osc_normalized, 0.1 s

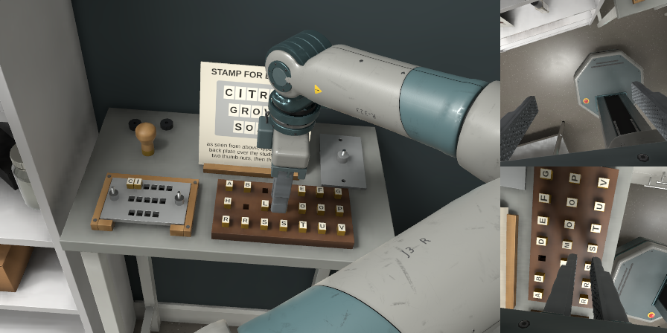R 555 -311 979, 1 1 -100, -99 -14 -1, 19. L 331 161 1233, 0 0 -100, 0 -100 0, 128. Camera 6 -332 1611, 69 9 -72, 19 -98 6

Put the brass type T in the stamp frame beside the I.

[-0.007, -0.065, -0.037, 0.000, 0.000, 0.000, 0.70, -0.001, -0.002, 0.001, 0.000, 0.000, 0.000, -1.00]
